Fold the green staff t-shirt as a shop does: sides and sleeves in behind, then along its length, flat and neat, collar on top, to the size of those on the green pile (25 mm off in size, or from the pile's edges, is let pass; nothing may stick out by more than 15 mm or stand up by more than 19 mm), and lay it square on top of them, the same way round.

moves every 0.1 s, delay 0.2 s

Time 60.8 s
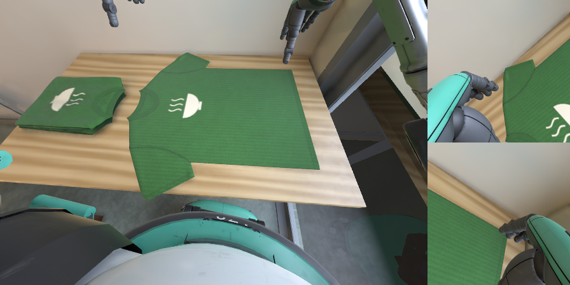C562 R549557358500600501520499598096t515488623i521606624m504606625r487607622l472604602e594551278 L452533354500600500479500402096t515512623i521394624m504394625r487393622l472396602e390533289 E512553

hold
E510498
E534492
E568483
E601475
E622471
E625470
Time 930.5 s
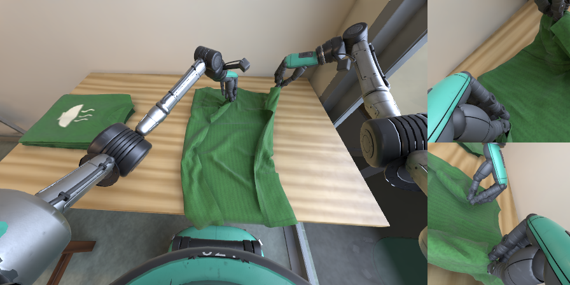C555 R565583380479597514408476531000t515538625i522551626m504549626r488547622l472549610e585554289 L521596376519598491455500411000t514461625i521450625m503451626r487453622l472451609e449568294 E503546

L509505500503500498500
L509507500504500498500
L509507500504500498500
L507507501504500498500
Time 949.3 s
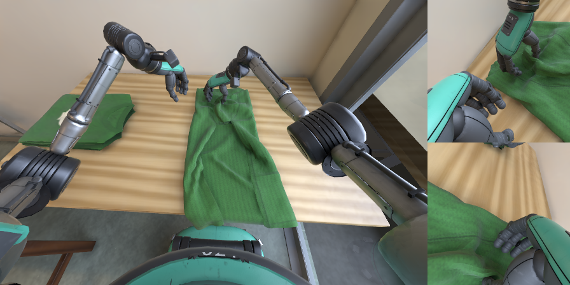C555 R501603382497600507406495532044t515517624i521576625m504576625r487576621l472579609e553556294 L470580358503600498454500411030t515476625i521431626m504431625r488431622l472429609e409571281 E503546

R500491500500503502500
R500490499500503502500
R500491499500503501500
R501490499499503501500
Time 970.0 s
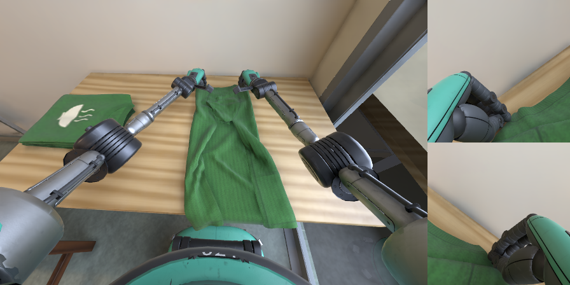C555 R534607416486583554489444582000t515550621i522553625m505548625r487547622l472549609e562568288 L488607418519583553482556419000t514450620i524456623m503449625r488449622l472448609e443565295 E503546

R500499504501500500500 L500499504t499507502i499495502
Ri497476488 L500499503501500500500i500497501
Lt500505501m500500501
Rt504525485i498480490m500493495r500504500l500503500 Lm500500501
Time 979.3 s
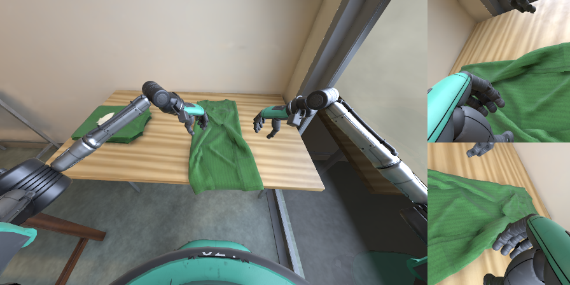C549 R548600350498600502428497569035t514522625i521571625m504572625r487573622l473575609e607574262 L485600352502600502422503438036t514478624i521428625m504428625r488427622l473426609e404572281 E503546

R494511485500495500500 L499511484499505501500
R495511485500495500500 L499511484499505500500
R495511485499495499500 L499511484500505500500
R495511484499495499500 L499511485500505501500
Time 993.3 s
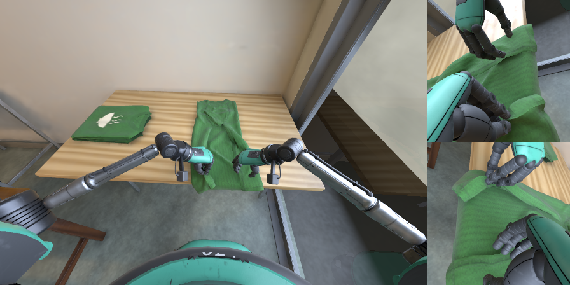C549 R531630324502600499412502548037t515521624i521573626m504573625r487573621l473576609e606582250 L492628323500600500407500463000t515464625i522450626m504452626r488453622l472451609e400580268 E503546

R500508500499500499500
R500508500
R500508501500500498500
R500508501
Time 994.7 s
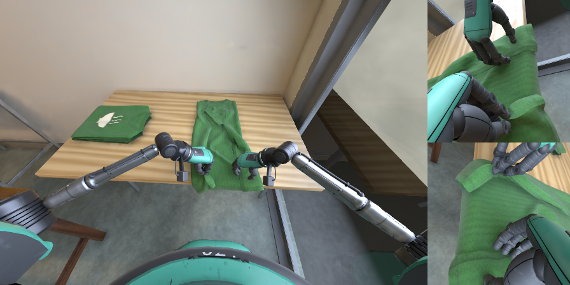C549 R531636324504600498412505547036t515521624i521572626m504572625r487572621l473575609e604584251 L492628323500600500407500463000t515464625i522450626m504452626r488453622l472451609e400580268 E503546

Rt500504500i500494500m500495500r500496500l500495500
Rt500504500i500494500m500495500r500496500l500495500
Rt500504500i500494500m500495500r500496500
Rt500504500i500494500m500495500r500496500l500496500
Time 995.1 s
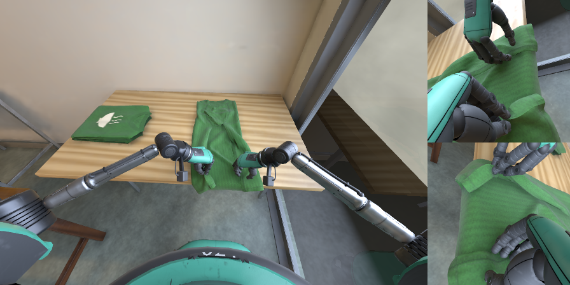C549 R531636324504600498412505547022t515528624i521564626m504566625r487567621l473567609e604584251 L492628323500600500407500463000t515464625i522450626m504452626r488453622l472451609e400580268 E503546

Rt500504500i500494500m500494500r500496500l500496500
Rt500504500i500494500m500494500r500496500l500496500
Rt500505500i500494500m500494500r500496500l500496500
Rt500505500i500493500m500494500r500496500l500496500
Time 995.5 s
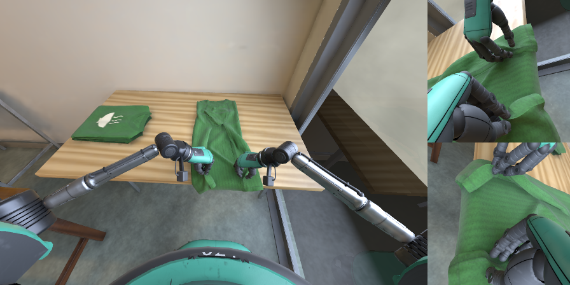C549 R531636324504600498412505547011t515532625i521557626m504560626r487562621l473563609e604584251 L492628323500600500407500463000t515464625i522450626m504452626r488453622l472451609e400580268 E503546

Rt500505500i500493499m500494499r500496500l500496500
Rt500505500i500493498m500494499r500496500l500496500
Rt500506500m500494500r500496500l500496500
Rt500507499m500495500r500496500l500496500
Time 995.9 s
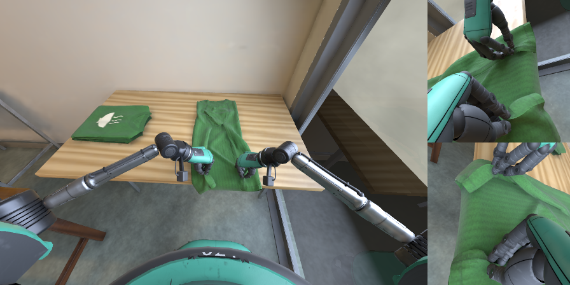C549 R531636324504600498412505547001t515536625i521550626m504553625r487557621l473558609e604584251 L492628323500600500407500463000t515464625i522450626m504452626r488453622l472451609e400580268 E503546

Rt500507499m500494500r500495500l500496500
Rt501510497m500498498r500492500l500494500
Rt501516495i499492497m501496497
Rt502520493i499490496m501495497
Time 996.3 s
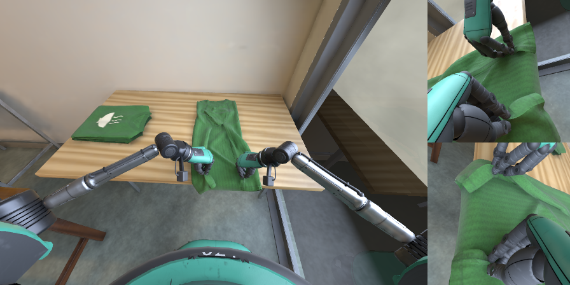C549 R531636324504600498412505547000t515537626i521550626m503550627r487551622l473552609e604584251 L492628323500600500407500463000t515464625i522450626m504452626r488453622l472451609e400580268 E503546

hold
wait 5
R501500499
hold
hold
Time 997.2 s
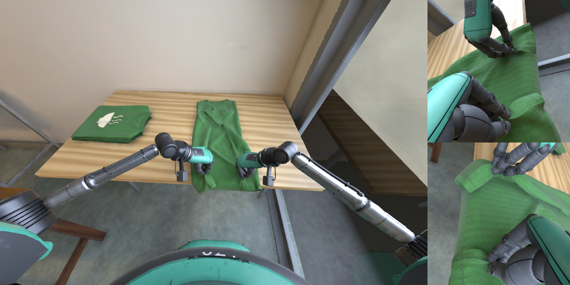C549 R531636324504600498412505547000t515539625i522550626m504551626r487547621l473549609e604584251 L492628323500600500407500463000t515464625i522450626m504452626r488453622l472451609e400580268 E503546

hold
hold
R501501500
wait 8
R500498499
R500495499501500501500
R499493499
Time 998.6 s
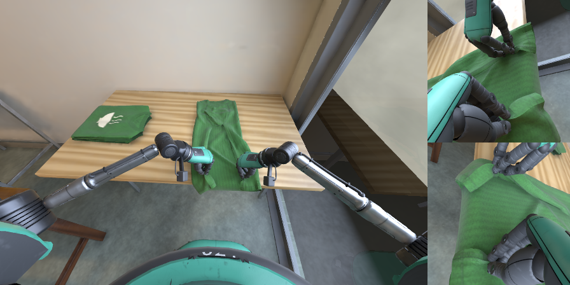C549 R532636324504600498412505547000t515539625i522550626m504551626r487547621l473549609e604584250 L492628323500600500407500463000t515464625i522450626m504452626r488453622l472451609e400580268 E503546

R498491499501500501500
R497490499501500502500
R498489499
R498490498501500502500
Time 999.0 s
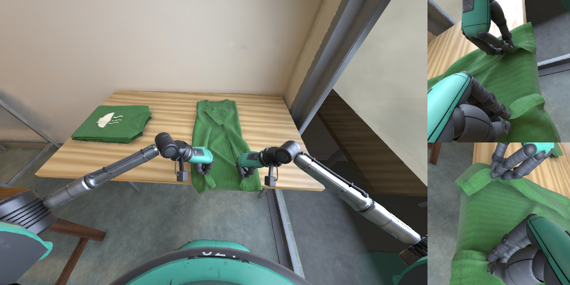C549 R531632323503600499412503548000t515539625i522550626m504551626r487547621l473549609e605583250 L492628323500600500407500463000t515464625i522450626m504452626r488453622l472451609e400580268 E503546

R498490499
R498492499500500501500
R499493499500500501500
R499496499
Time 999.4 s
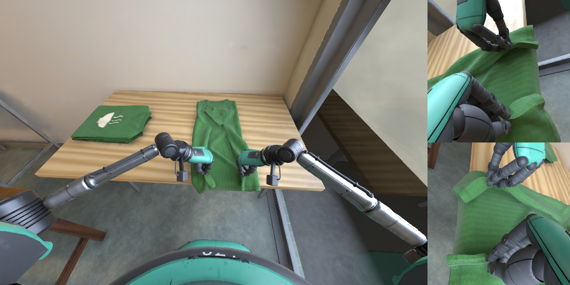C549 R530629323501600500412501547000t515539625i522550626m504550626r487547621l473549609e606582250 L492628323500600500407500463000t515464625i522450626m504452626r488453622l472451609e400580268 E503546

R500498500
hold
hold
R500500500
hold
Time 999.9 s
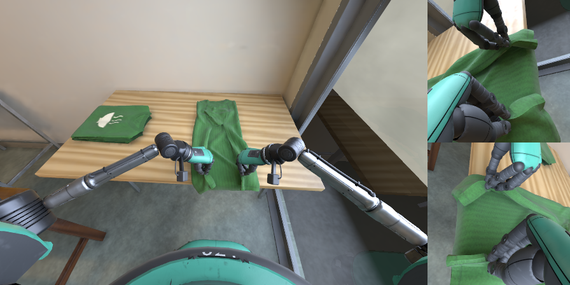C549 R530628323500600500412500548000t515539625i522550626m504550626r487547621l473549609e606582249 L492628323500600500407500463000t515464625i522450626m504452626r488453622l472451609e400580268 E503546

hold
R498500499501499501500 L500500498501501500500
R496499497501498501500 L500500497501502499500
R494499496501497501500 L500500495501502498500
R493499495501496501500 L500499494501503498500
R493499495501496502500 L500500493501503498500
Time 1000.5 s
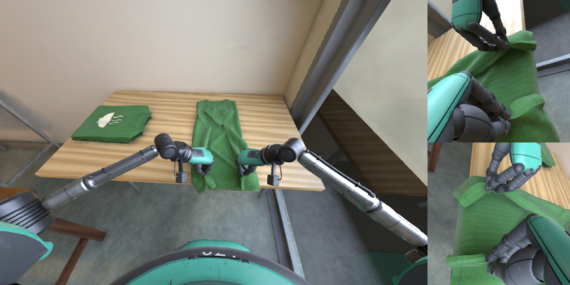C549 R528627322499600501411499545000t515539625i522550626m504550626r487547621l473549609e606582249 L492628322501600501406502465000t515464625i522450626m504452626r488453622l472451609e399579267 E503546

R493500496500496502500 L500500494500503498500
R493500496501496503500 L500500494500504497500
R493500497501496503500 L501499495501504497500
R493499497501496503500 L501500496501503497500
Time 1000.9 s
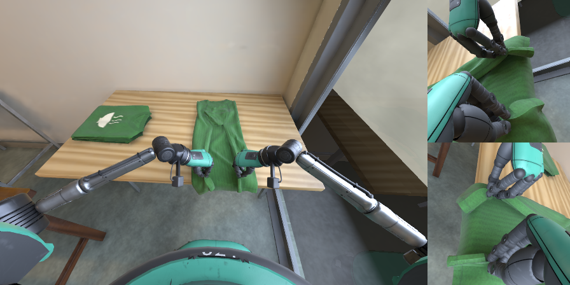C549 R525627320496600502408496540000t515539625i522550626m504550626r487547621l473549609e606583249 L492628319504600501405505469000t515464625i522450626m504452626r488453622l472451609e397579265 E503546

R494500498501496503500 L501500498501503497500
R495501499501496503500 L500501499501503496500
R495502499501496504500 L500502500501503496500
R495504500501497504500 L500504500501503497500
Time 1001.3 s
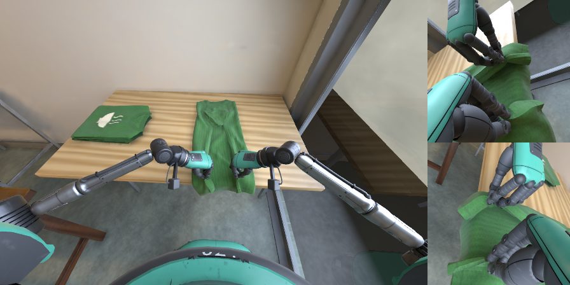C549 R523627320492600503407491535000t515539625i522550626m504550626r487547621l473549609e605583249 L493628318509600503404510474000t515464625i522450626m504452626r488453622l472451609e396578264 E503546

R496506500501497503500 L501505500501503497500
R497507500501497503500 L501506500500503497500
R498507501502497503500 L501506500500502497500
R499506501501498503500 L501505500501502497500
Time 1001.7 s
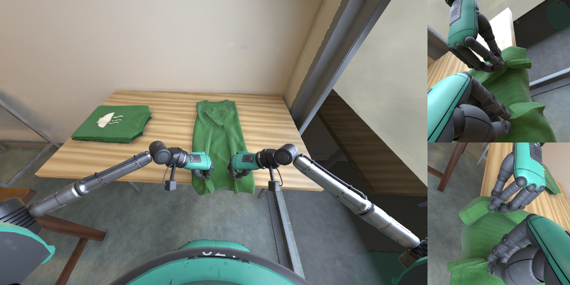C549 R521630320487599504406486530000t515539625i522550626m504550626r487547621l473549609e604584249 L493630318514599503404514478000t516464625i522450626m504452626r488453622l472451609e396579263 E503546

R499505501501499503500 L501504500
L500502500
L500501500
hold
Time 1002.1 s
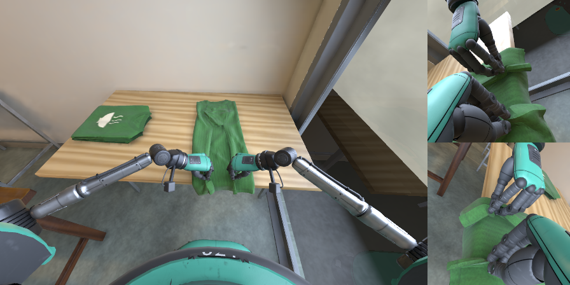C549 R520632320483598505406482528000t515539625i522550626m504550626r487547621l473549609e604585248 L494632319517599504404517480000t516464625i522450626m504452626r488453622l472451609e396579263 E503546

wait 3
R499501500500499500500 L501500500500501499500
R499502500 L501501500
R498502500500499501500 L501502500500501499500
R498502500500499502500 L501503500500501499500
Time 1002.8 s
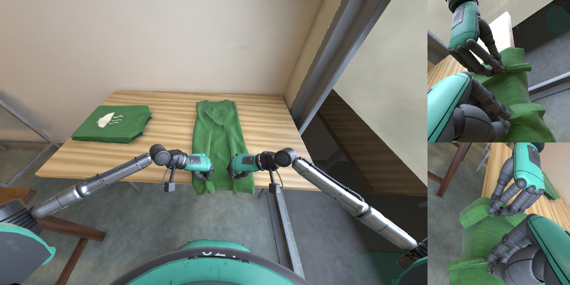C549 R520632320483598505405482527000t515539625i522550626m504550626r487547621l473549609e603585248 L494632319517598504404518480000t516464625i522450626m504452626r488453622l472451609e396580263 E503546

R498503500501499502500 L502504500500501498500
R498503500501499502500 L502504500501501498500
R497503500500499502500 L503503500501501498500
R497503501500499502500 L502503500500501498500
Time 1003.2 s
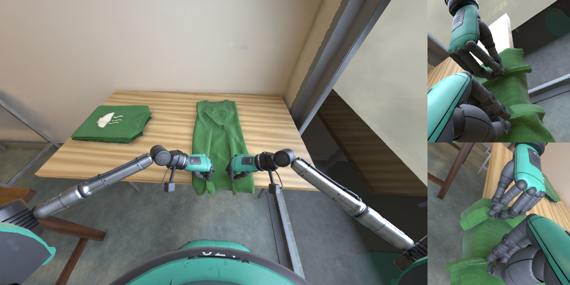C549 R519633320481598506406480526000t515539625i522550625m504550626r487547621l473549609e603586248 L494633319519598504404520482000t516463625i522450626m504452626r488453622l472451609e397580262 E503546

R498503501 L502502500500501498500
R499502500501499501500 L501502500500501499500
L501501500
hold
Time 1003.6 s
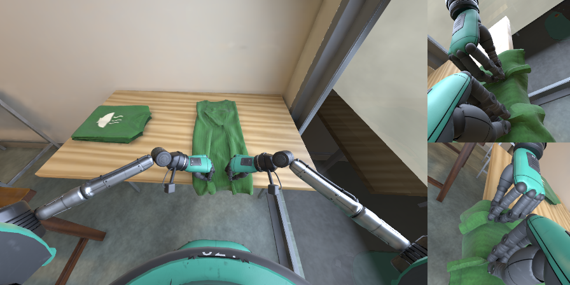C549 R518634321479598506406478525000t515539625i522550625m504550626r487547621l473549609e602587248 L495634319522597504404522483000t515463625i522450626m504452626r488453622l472451609e397581262 E503546

R500500500
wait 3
Rm500495497
Rt501511496i499496498m500500498r500505501l499504501 Lt501488496i499504498m500500498r499495500l499496501
Rt501499498i499508501m500509499r500511501l498509501 Lt500500498i499492500m500489500r499486501l500492501
Rt500490499i499516501m500515500r500515501l499515500 Lt500508499i499486500m500486500r500484500l499484501
Rt501488500i499515500m500514500r501510500l500512500 Lt500510500i499490499m500486500r501489499l500488500
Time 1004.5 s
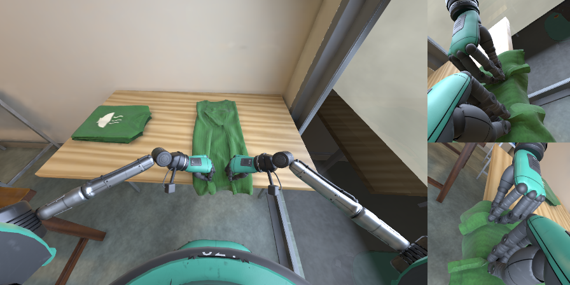C549 R518635321478597506406477524000t514539625i522551626m504552626r487549622l472551609e602587248 L495635319522598504404522483000t515463625i522450626m504451626r487451622l472449610e398581262 E503546

Ri500510499m500508500r500509499 Lt500510500i500489499m500490499r501492499l501493499
Ri500503499r500506499l501506500 Lt500504501i500495500l501495499
Lt500501500m500498500
hold
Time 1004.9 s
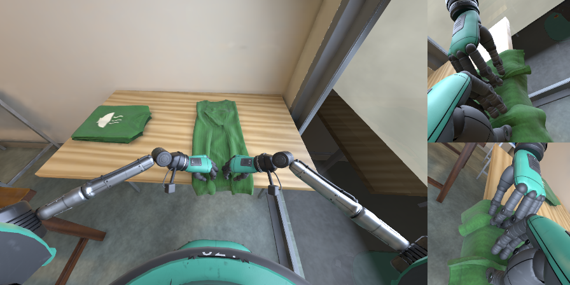C549 R518635321478597506406477524022t515529624i521566625m504566625r488563622l472565610e602587248 L495635319522598504404522483021t515472624i521436625m504435625r488435621l472436609e398581262 E503546

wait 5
Rt499499500
hold
hold
hold
R500497500 L500497500
R500494500 L500494500
R500491500500500499500t500499500 L500491500
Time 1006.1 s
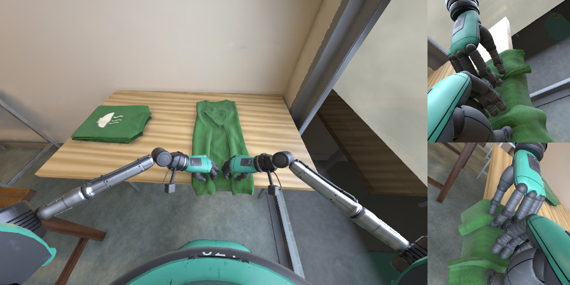C549 R518635320478597506406477524023t515528624i521566625m504566625r487566621l473569609e602587248 L495635319522598504404522483023t515472624i521434625m504434625r488433621l472432609e397581262 E503546

R500491500 L500490500500500501500
R501490500t500501500 L499490500
R501489500499501499500 L499489500
R501489500 L499489500500499500500
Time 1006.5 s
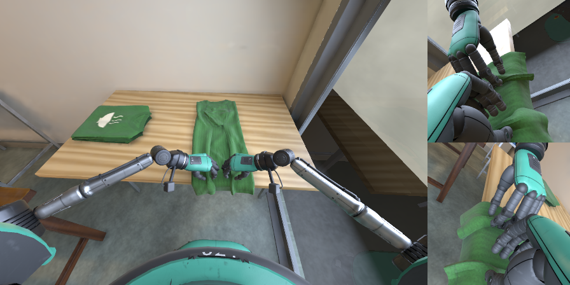C549 R518631320479598506405478524024t515527624i521566625m504566625r487566621l473569609e603586248 L495631319521598504404521484023t515472624i521434625m504434625r488433621l472432609e397580263 E503546

R501489500 L499489500
R502489500500501500500 L498490500499499501500
R503490500500502500500 L497490500499498501500
R505491500500504500500 L496490501500496500500
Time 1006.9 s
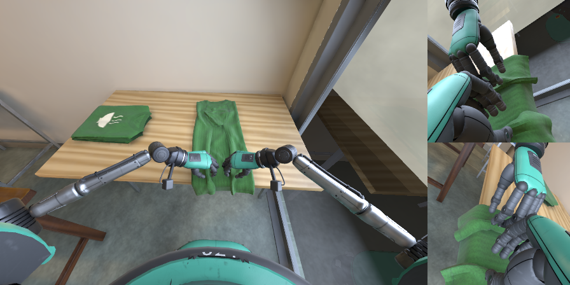C549 R519627320480598505405479525023t515528624i521566625m504566625r487566621l473569609e604584249 L495627319521598504404521483023t515472624i521434625m504434625r488433621l472432609e396578263 E503546

R507490500500506501500 L493490501500494499500
R511490500500509501500 L489490501500490499500
R514490500500511501500 L487490501500487499500
R515491500500514501500 L485491502500484499500
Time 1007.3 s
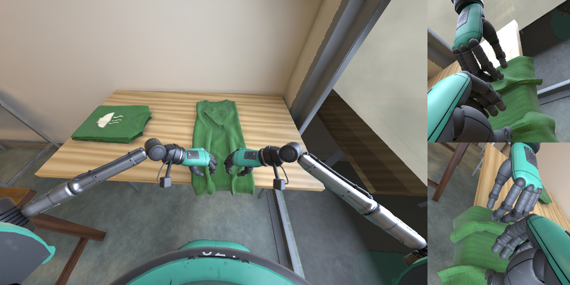C549 R521623320480598507408478531023t515528624i521566625m504566625r487566621l473569609e607582246 L492623319521598505405521476023t515472624i521434625m504434625r488433621l472432609e392576261 E503546

R517492501499516501500 L484492503499482499500
R517494501499517501500 L485493503499481499500
R516494501500518502500 L487494503500481498500
R513495501500517502500 L490496503500481498500
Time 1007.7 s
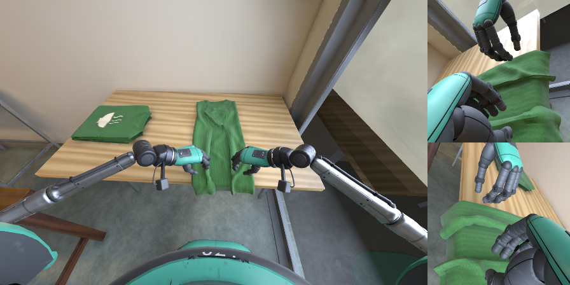C549 R528619321480597510416477550023t515528624i521566625m504566625r487566621l473569609e612579240 L486619320520598509414522454023t515472624i521434625m504434625r488433621l472432609e387573255 E503546

R510497501500516502500 L493498503500482498500
R508499502500516502500 L496499503501483498500
R500500500500500500500 L500500499500501500500
R501498500
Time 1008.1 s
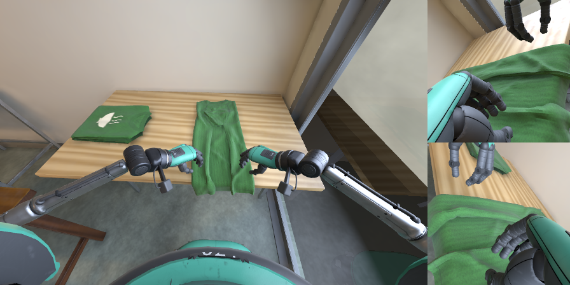C549 R532618321480597514428476565023t515528624i521566625m504566625r487566621l473569609e614577235 L483618322520597514429524434023t515472624i521434625m504434625r488433621l472432609e387575249 E503546

L501499500
hold
hold
hold
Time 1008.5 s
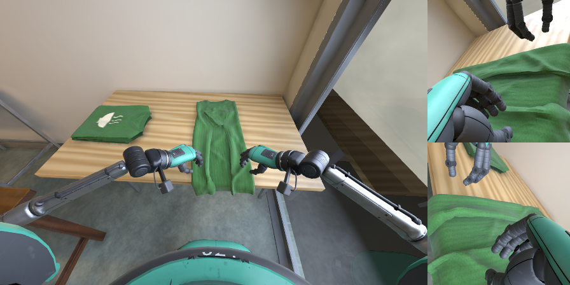C549 R532618322480597514429475566023t515528624i521566625m504566625r487566621l473569609e614577235 L483618322521597513427524436023t515472624i521434625m504434625r488433621l472432609e386573251 E503546

B500505501
B500517501
B500530501
B500535500
B500531500
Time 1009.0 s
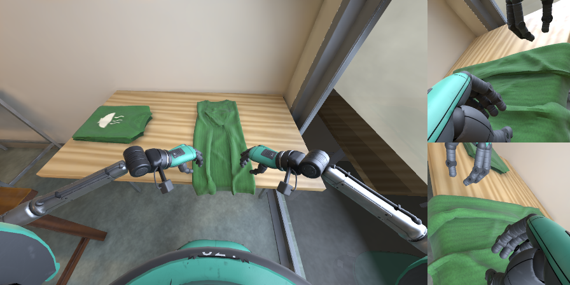C549 R531618322479597514429475565023t515528624i521566625m504566625r487566621l473569609e610577236 L482618322520597513426524437023t515472624i521434625m504434625r488433621l472432609e382573251 E503546

B500518500
B494507501
B481502501
B465505501
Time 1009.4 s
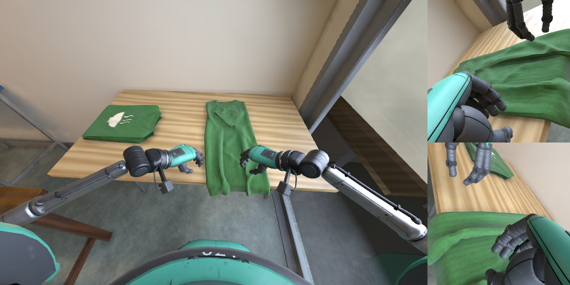C549 R533617322481597514428476565023t515528624i521566625m504566625r487566621l473569609e617577235 L484618322522597513427525436023t515472624i521434625m504434625r488433621l472432609e389573250 E503546

L498497495 B453508501
B450510502
B456510502
B470507501
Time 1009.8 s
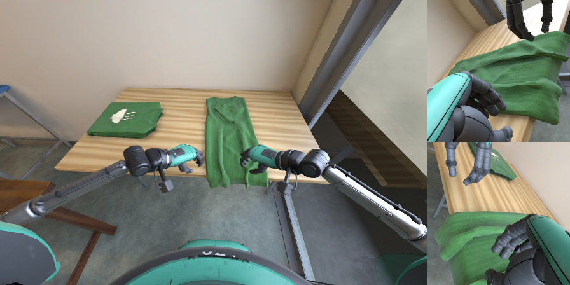C549 R532618322480597514429475565023t515528624i521566625m504566625r487566621l473569609e613577232 L483618322520597513426524437023t515472624i521434625m504434625r488433621l472432609e385573248 E503546

hold
hold
hold
hold
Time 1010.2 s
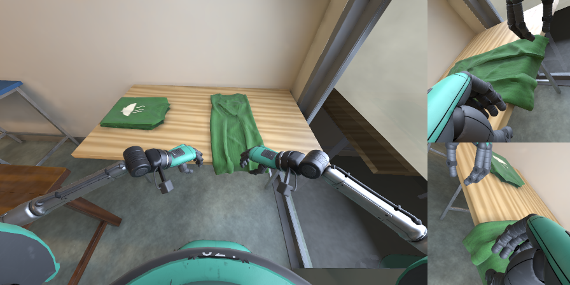C549 R532617322480597515429475565023t515528624i521566625m504566625r487566621l473569609e614577237 L483617322521597514427525437023t515472624i521434625m504434625r488433621l472432609e386573253 E503546

hold
hold
hold
hold
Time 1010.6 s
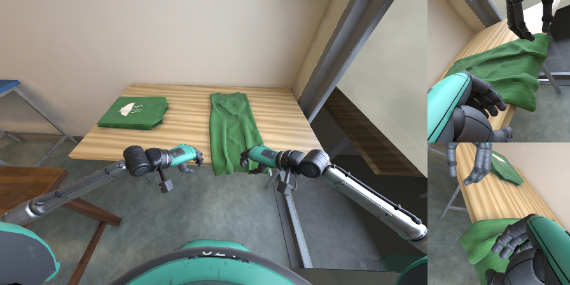C549 R532617322480597514428475565023t515528624i521566625m504566625r487566621l473569609e614577235 L483618322521597513427524437023t515472624i521434625m504434625r488433621l472432609e386573251 E503546

hold
hold
hold
Le503506496
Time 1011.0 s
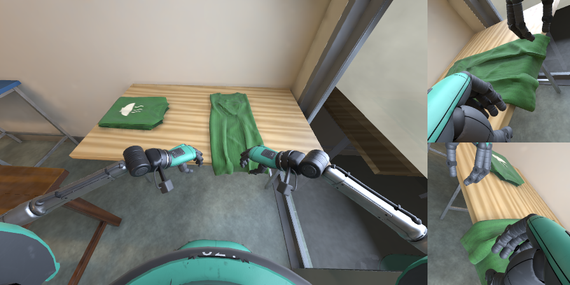C549 R532618322480597514428476565023t515528624i521566625m504566625r487566621l473569609e614577235 L483618322521597513427524437023t515472624i521434625m504434625r488433621l472432609e386573251 E503546

Le508515490
Le513523484
L501500500e517526482
L501500499e520527481
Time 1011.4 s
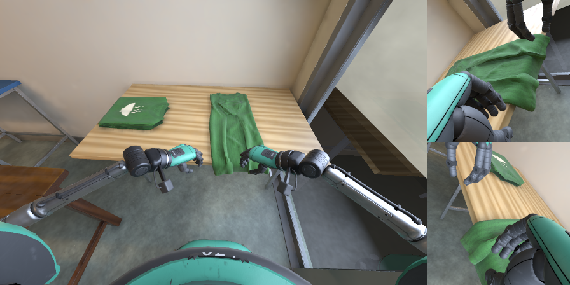C549 R532617322480597514428475565023t515528624i521566625m504566625r487566621l473569609e614577235 L483618322521597513427524437023t515472624i521434625m504434625r488433621l472432609e389578248 E503546

Le523527480
Le527527480
Le530526481
Le533525481
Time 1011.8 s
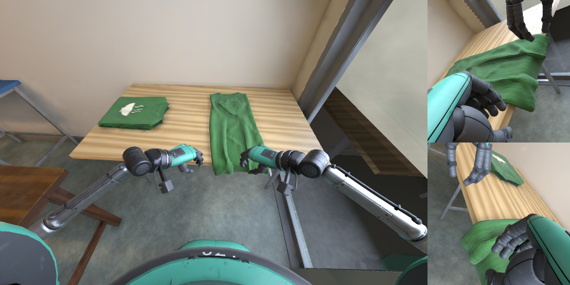C549 R532617322480597514428475565023t515528624i521566625m504566625r487566621l473569609e614577235 L483618322521597513427524436023t515472624i521434625m504434625r488433621l472432609e398589240 E503546

L500500499e536523482
R501500500t500495500i500504500m500504500r500504500l500504500 L501501499t500504500i500496500m500496500r500496500l500496500e534519483
R502501499501502501500t500490500i500509500m500509500r500510500l500510500 L503502499501499499500t500509500i500491500m500491500r500491500l500490500e523512487
R504502499503504502500t500485500i500514500m500514500r500513500l500514500 L504503500502497498500t500514500i500486500m500486500r500487500l501488500
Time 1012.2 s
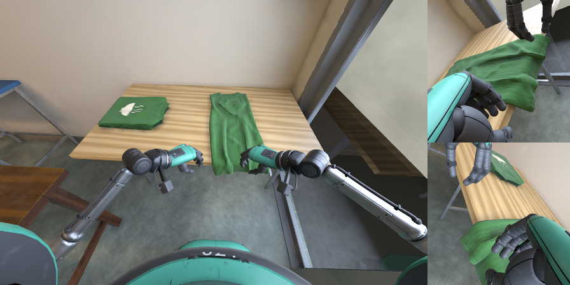C549 R532617322480597514428475565023t515528624i521566625m504566625r487566621l473569609e614577235 L483618322521597513427524436023t515472624i521434625m504434625r488433621l472432609e412598232 E503546

R506503499504505503500t500483500i500517500m500517500r500514501l500517500 L505503499503496497500t500517500i500483500m500483500r500486501l500483500
R506503499504505503500t500482500i500518500m500518500r500517500l500515498 L506503499504496497500t500518500i500482500m500482500r500484500l501486499
R507504499504506503500t500482500i500518500m500518500r500519500l500514496 L508505499505496497500t500519500i500482500m500482500r500482500l500487497
R507504499504506503500t501482499i500516500m500518500r500518499l499514494 L508506500505496497500t500518500i500486501m500483500r500482499l500487495
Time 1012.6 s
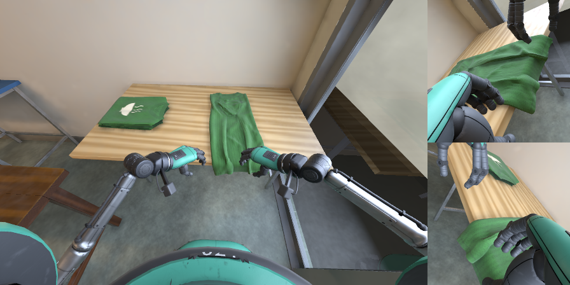C549 R534618322478596519433471568057t515511625i521583625m504583625r487582622l473587609e615576231 L485619322523596517430529434056t515488624i521417626m504417625r488418622l472414610e416600227 E503546

R508504500505507504500i500509500 L508506500505495496500t500513499i500488499m500488500l499489495
R508505500505507504500i500505499r500507500 L508505500505495496500r500492500l499492496
R508506499506507503500t500498500 L509506499505495496500
R508505499506507503500 L509507500506495495500
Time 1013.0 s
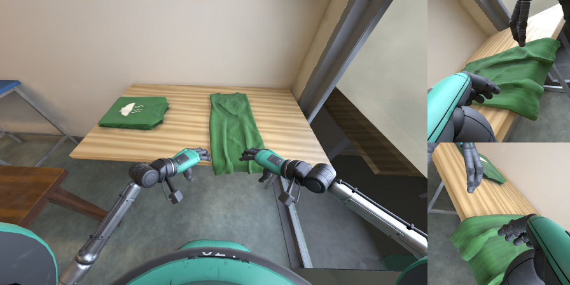C549 R537620322475593527441463572096t515491624i521602625m504603626r487602621l472602603e614577224 L488621322527593525436537432096t515509624i521398625m504398626r488398621l472400604e420601222 E503546

R508506499507507504500 L509508500507494495500
R508507500507507504500 L509508500507494496500
R508507500507508504500 L510508500507494496500
R508507500507508504500 L510508500507495495500
